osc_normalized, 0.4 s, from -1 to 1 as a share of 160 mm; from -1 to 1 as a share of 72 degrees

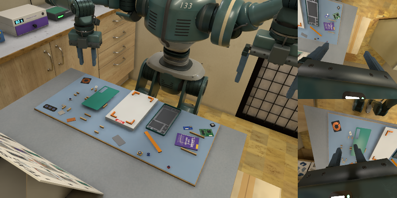R 356 -222 142, 0 1 -100, -39 92 1, 38. L 431 387 311, 0 0 -100, 0 100 0, 110. Base. Camera 996 342 616, -72 -33 -61, -46 88 8

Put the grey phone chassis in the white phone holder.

[-0.083, -0.244, -0.292, -0.001, 0.002, 0.075, 0.70, 0.000, 0.000, 0.000, 0.000, 0.000, 0.000, -1.00, 0.000, 0.000, 0.000]
